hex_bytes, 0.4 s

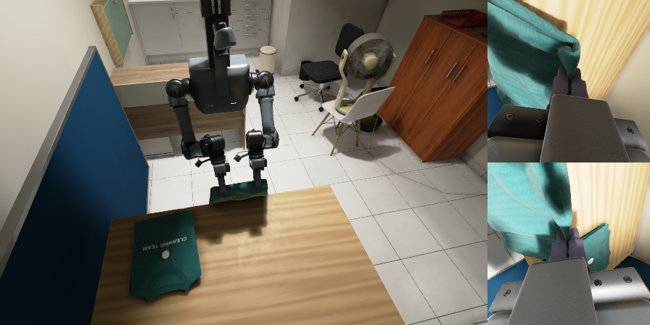R -86 863 610, 14 81 -56, 16 -58 -80, 7. L 71 864 643, 7 82 -57, 16 -57 -80, 8. Base. Camera 1838, 1 75 67, 100 -1 0

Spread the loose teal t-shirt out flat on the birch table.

800800800800800800FFF800800800800800800FECC6B800801
